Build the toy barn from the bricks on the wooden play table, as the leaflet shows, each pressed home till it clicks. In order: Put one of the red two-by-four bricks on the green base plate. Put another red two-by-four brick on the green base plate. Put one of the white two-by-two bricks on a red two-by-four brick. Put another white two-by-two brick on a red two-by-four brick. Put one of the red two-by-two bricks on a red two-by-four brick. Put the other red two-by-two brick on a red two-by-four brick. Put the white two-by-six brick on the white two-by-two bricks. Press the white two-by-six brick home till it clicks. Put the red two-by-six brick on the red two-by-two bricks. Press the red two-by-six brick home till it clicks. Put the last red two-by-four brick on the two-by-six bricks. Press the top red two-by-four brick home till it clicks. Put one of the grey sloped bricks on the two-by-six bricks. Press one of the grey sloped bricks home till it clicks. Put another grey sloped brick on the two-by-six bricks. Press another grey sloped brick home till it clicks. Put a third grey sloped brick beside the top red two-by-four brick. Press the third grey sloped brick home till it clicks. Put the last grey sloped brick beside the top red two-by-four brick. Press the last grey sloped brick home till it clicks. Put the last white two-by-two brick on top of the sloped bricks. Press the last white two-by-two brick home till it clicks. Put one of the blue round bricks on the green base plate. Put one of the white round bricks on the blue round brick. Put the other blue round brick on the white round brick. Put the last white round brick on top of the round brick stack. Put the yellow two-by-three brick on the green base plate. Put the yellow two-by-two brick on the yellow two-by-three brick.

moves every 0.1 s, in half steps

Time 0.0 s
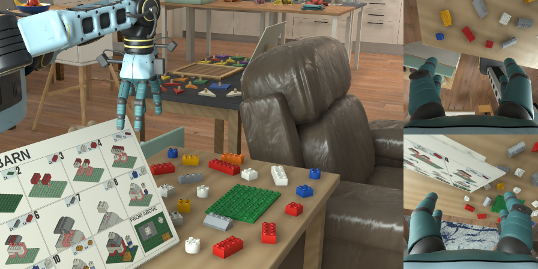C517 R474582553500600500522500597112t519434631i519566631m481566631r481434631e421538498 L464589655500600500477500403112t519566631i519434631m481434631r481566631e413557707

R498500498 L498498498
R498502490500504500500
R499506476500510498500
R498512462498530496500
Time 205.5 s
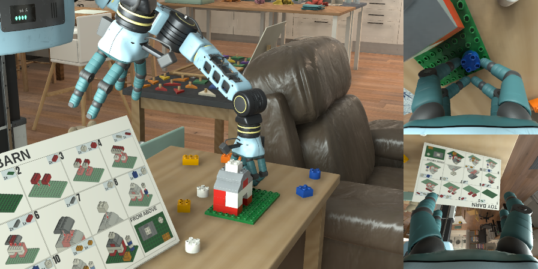C517 R467558497464592517459500409112t519434631i519566631m481566631r481434631e411503504 L535646620501600498441502581031t518523630i519476631m481492626r481509626e485554667

Lt500509500i500493500m500484503r500516503
Lt500509501i500497501m500485504r500515504
Lt500506501m500490502r500510502
L496486500t500505501i500501500m500494501r500506501
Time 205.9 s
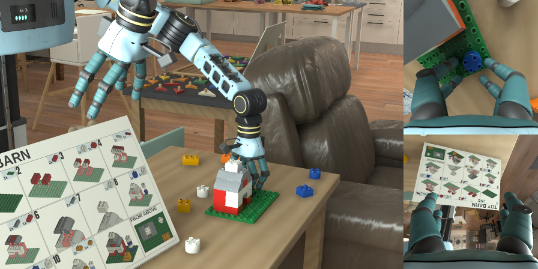C517 R467558496465592517459500409112t519434631i519566631m481566631r481434631e411502504 L535646620501600498441502581043t518531631i519471631m481475630r481525630e485554667

L496462502m500496501r500504501
L498454500t500501501e511476516
L498464500502502500500t500495500
L498484498502502502500t500495500i500503500m500502500r500498500
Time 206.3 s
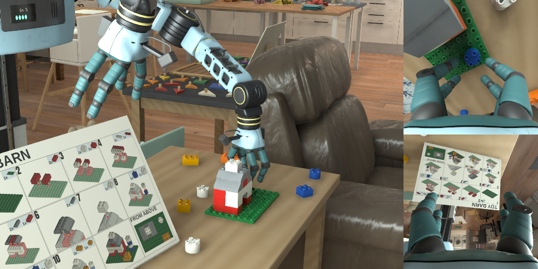C517 R467558497464592516459500409112t519434631i519566631m481566631r481434631e411502504 L535641620501600499441501581042t518531631i519472631m481473631r481528631e486550670

L498496500502502502500t500495500
L498500500502502502500t500499500i500501500m500501500r500499500
L498500500t500493499i500509498m500510498r500490498
Lt500497500i500501500m500501500r500499500
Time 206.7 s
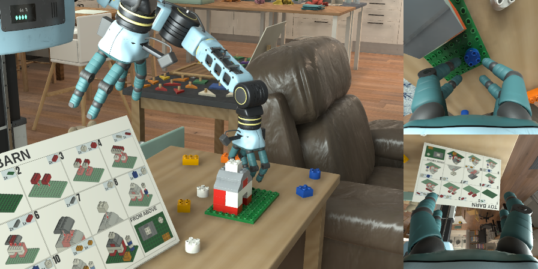C517 R467558497464592517459500409112t519434631i519566631m481566631r481434631e411502504 L535641620500600500442500582032t518525631i519477630m481478630r481523630e486550669

Lt500493498i500509498m500508498r500492498
Lt500496500i500503501m500502501r500497501
Lt500496500m500503501
Lt500497501i500502501m500502501r500498501
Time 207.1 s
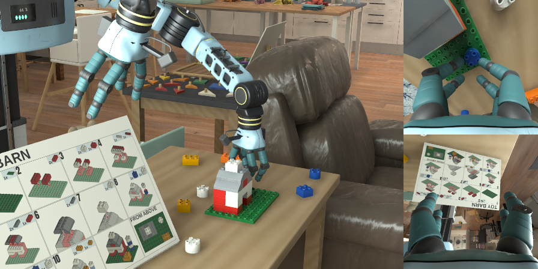C517 R467558497464592517459500409112t519434631i519566631m481566631r481434631e411502504 L535641620500600500442500582023t518520631i519481631m481481631r481519631e486550669

Lt500496501i500504501m500504501r500496501
Lt500496500i500505500m500504500r500495500
Lt500495500i500505500m500505500r500495500
Lt500495500i500505500m500505500r500495500
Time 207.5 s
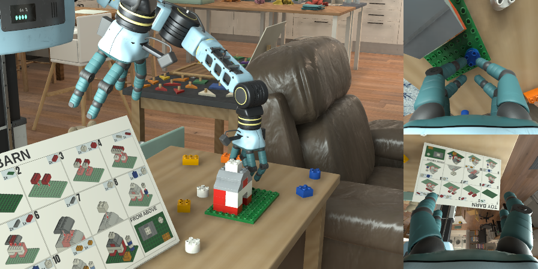C517 R467558497464592517459500409112t519434631i519566631m481566631r481434631e411502504 L535641620500600500442500582013t518515631i519486631m481486631r481514631e486550669

Lt500495500i500505500m500505500r500495500
Li500502500r500497500
Lt500489496i500516493m500516493r500484493
Lt500499500i500501500m500501500r500499500
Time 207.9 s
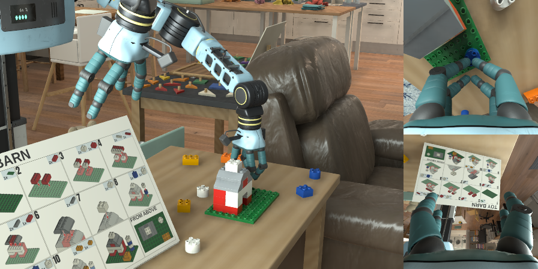C517 R467558497464592517459500409112t519434631i519566631m481566631r481434631e411502504 L535641620500600500442500582000t518507630i519494629m481494629r481506629e486550669

Lt500494497i500511495m500510495r500489495
L498500500t500502502i500496502m500497502r500503502
L498506500t500501501
L496512500
L496516500
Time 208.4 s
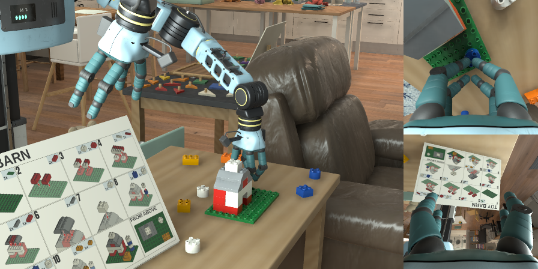C517 R467558497464592517459500409112t519434631i519566631m481566631r481434631e411502504 L535642620500600500442500581001t518509631i519492630m481491631r481509631e486551668

L496518502r500501500
L496524502
L494526504i500496502
Li500495504
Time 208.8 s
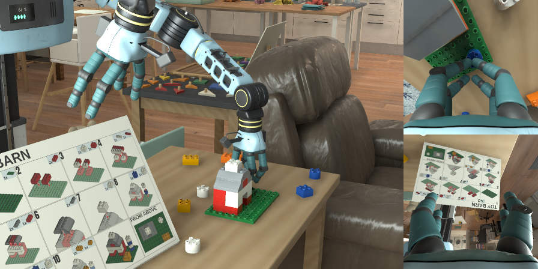C517 R467558496465592517459501409112t519434631i519566631m481566631r481434631e411502504 L535642619500600499442501581000t518509631i519494628m481491631r481509631e486551667

Lt500501500i500493505
Li500492506
Li500491507
Li500489507
L494520506
L496508504i500487508
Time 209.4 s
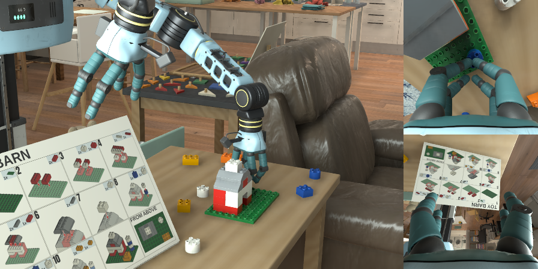C517 R466558496465592517459501409112t519434631i519566631m481566631r481434631e411503504 L535642619500600498442501581000t518510631i519495628m481491631r481510631e486552667

L498494500i500486508
L498480500i500485508
L494466500t500506500i500478506m500493500r500506500
L468444505t500518500i500471500m500481500r500518500
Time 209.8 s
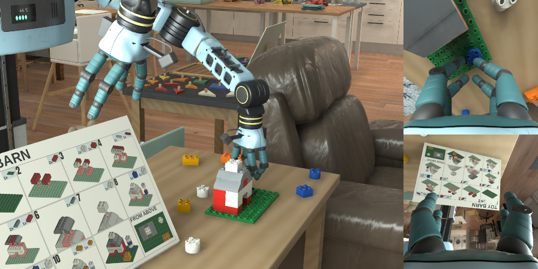C517 R467558497464592517459500409112t519434631i519566631m481566631r481434631e411503504 L535639619500600500442500581018t518513631i519479636m481488631r481512631e486550668

L433426513t500522500i500481496m500477500r500523500
L393426524i500491496r500518500
L365438530i500499497
L357450530
